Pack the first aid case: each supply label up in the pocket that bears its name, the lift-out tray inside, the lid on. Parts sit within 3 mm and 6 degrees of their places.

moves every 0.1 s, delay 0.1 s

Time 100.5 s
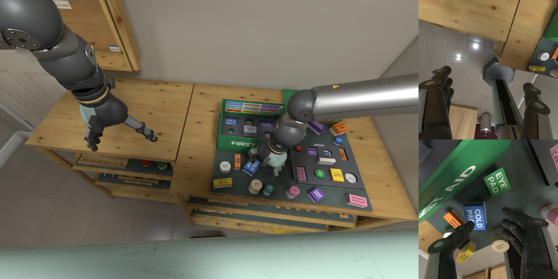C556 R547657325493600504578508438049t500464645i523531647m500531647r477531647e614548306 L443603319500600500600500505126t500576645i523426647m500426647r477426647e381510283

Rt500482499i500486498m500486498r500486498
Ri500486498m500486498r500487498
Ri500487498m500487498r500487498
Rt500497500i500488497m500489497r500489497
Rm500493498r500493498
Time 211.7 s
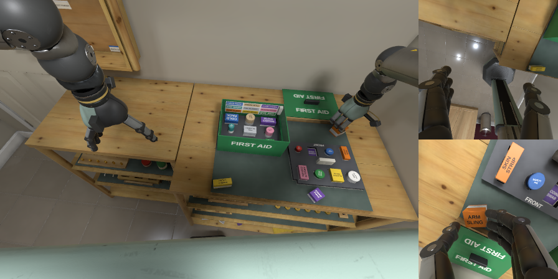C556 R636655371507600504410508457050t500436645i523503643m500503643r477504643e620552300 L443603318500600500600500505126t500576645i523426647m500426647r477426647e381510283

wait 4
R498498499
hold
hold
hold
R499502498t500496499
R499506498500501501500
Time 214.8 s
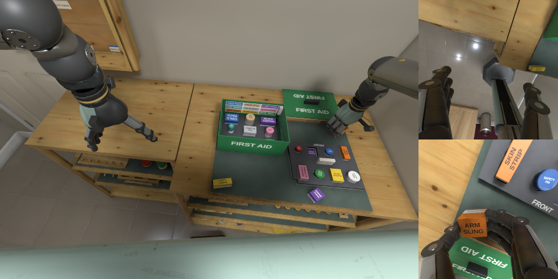C556 R636663372506600504410507458045t500441646i523503644m500504643r477504643e618557302 L443603318500600500600500505126t500576645i523426647m500426647r477426647e381510283

R499498499r500496499
R499494499
R499487498
R498474498
R495463499501498500500
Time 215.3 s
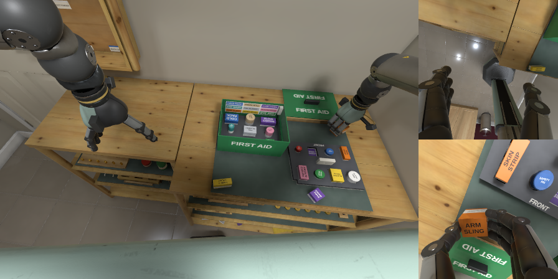C557 R636659371506600504410507458044t500443646i523504644m500505644r477504644e619556301 L443603318500600500600500505126t500576645i523426647m500426647r477426647e381510283

R487454497500491500500
R478451495500485500500
R465457495500477500500
R455466494500470500500
R451478493500466500500e500484497
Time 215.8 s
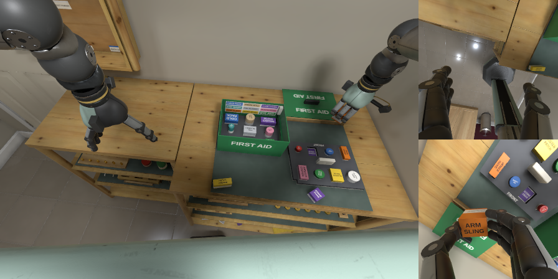C556 R624636370504600507425508434044t500443646i523504644m500505644r477504644e625543295 L443603318500600500600500505126t500576645i523426647m500426647r477426647e381510283

R449488493500465500500e496486502
R448495493499464500500
R449498493500464500500
R449499493500465501500
R449499493500465501500
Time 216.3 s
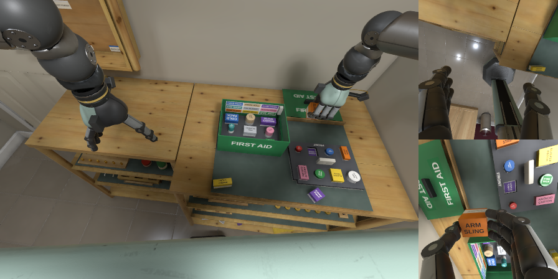C556 R596632366500600509484509402044t500443646i523504644m500505644r477504644e624537295 L443603318500600500600500505126t500576645i523426647m500426647r477426647e381510283

R449499493500465501500
R448499493500465501500
R450499493501465500500e480492517
R450499493501465501500e477490518
R449498493500465501500e475493519
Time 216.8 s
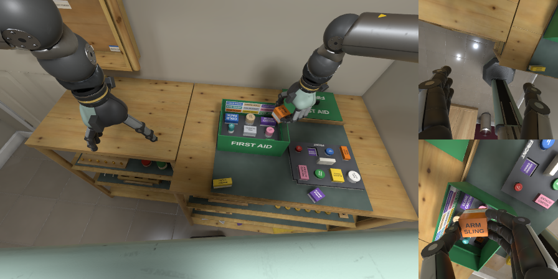C556 R568631363494600507550509414044t500443646i523504644m500505644r477504644e616534302 L443603318500600500600500505126t500576645i523426647m500426647r477426647e381510283

R450499493500465501500e473496520
R448499493500464501500e470495520
R450499493500465501500
R455499494500469501500
R462499495501474501500
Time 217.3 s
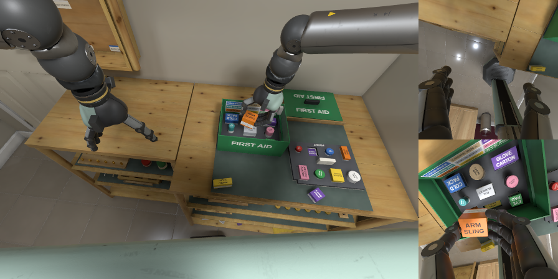C556 R540631360490600501592510463044t500443646i523504644m500505644r477504644e601530312 L443603318500600500600500505126t500576645i523426647m500426647r477426647e382510283

R473499495500481501500
R485499497500489500500
R494498499500495500500
R499499499
hold
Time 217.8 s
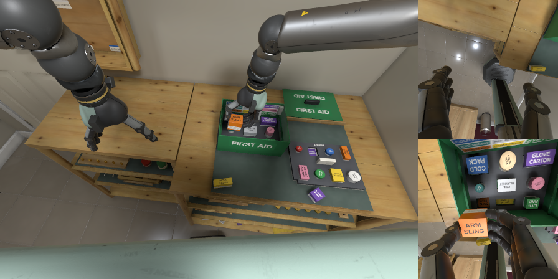C556 R529631358490599499599510488044t500443646i523504644m500505644r477504644e591529317 L443603318500600500600500505126t500576645i523426647m500426647r477426647e382510283

hold
hold
hold
R501499499
R502499499
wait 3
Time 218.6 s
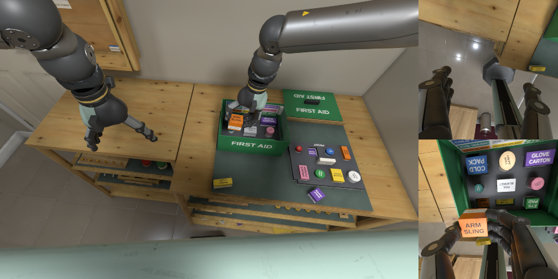C556 R530631358490599499599510488044t500443646i523504644m500505644r477504644e591529317 L443603318500600500600500505126t500576645i523426647m500426647r477426647e382510283

R498503498501499499500
R496508497500499498500
R495516497500499496500
R495523497500499495500
R497530497500499497500
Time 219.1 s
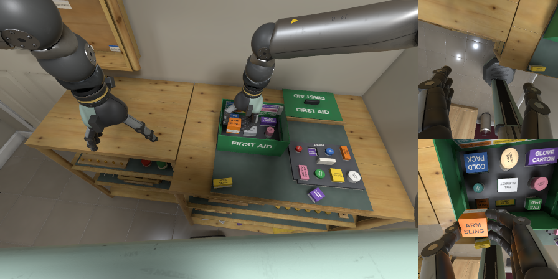C556 R528637358494600499599506489044t500443646i523504644m500505644r477504644e588531319 L443603318500600500600500505126t500576645i523426647m500426647r477426647e382510283

R499532499
R501530499
R502526498
R501518498e494510503
R500510499
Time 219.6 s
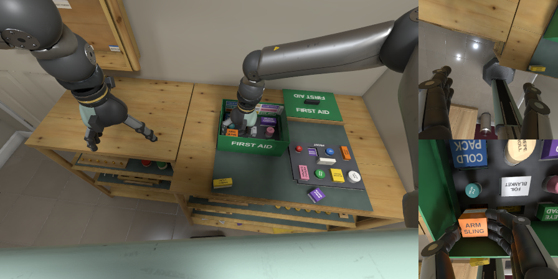C556 R528653357496600498599504490044t500443646i523504644m500505644r477504644e583540322 L443603318500600500600500505126t500576645i523426647m500426647r477426647e382510283

R500503499
hold
hold
hold
R500500499
R500501500
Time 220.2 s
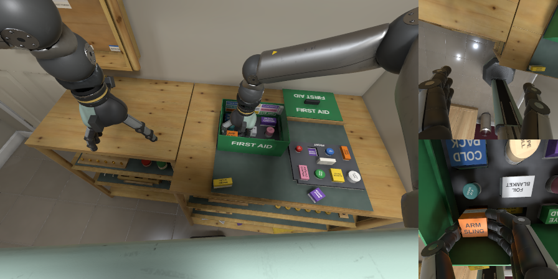C556 R528655357496600499599504490044t500443646i523504644m500505644r477504644e582541323 L443603318500600500600500505126t500576645i523426647m500426647r477426647e382510283

R500503500
R501504499
R501504499
R501505499
R500505499
